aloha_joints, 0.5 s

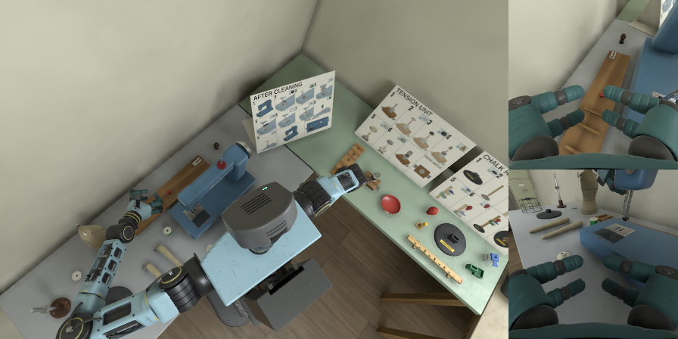R joints -8 67 -76 134 76 21 25, 195 -25 64, 46 85 -26, 88 -47 0, 22, tips 19 -19 109, 19 19 109, -19 19 109, -19 -18 109. L joints 32 81 -60 124 98 -16 56, 454 177 128, 51 -68 -53, -80 -60 0, 21, tips 19 19 109, 19 -19 109, -19 -19 109, -19 19 109. Torso joints 712. Base. Camera 5 163 1290, 25 -31 -92, -56 -82 12
[0.562, 1.421, -1.056, 2.156, 1.704, -0.276, 0.977, 0.19, 0.019, 0.019, 0.109, 0.019, -0.019, 0.109, -0.019, -0.019, 0.109, -0.019, 0.019, 0.109, -0.141, 1.173, -1.334, 2.337, 1.331, 0.373, 0.444, 0.19, 0.019, -0.019, 0.109, 0.019, 0.019, 0.109, -0.019, 0.019, 0.109, -0.019, -0.018, 0.109, 0.712, 0.000, 0.000, 0.000]

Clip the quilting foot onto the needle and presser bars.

[0.653, 1.082, -1.100, 1.996, 1.410, -0.447, 1.147, 0.20, 0.019, 0.019, 0.109, 0.019, -0.019, 0.109, -0.019, -0.019, 0.109, -0.019, 0.020, 0.109, -0.141, 1.173, -1.334, 2.336, 1.330, 0.374, 0.445, 0.20, 0.019, -0.019, 0.109, 0.019, 0.019, 0.109, -0.019, 0.019, 0.109, -0.019, -0.019, 0.109, 0.712, 0.000, 0.000, 0.000]
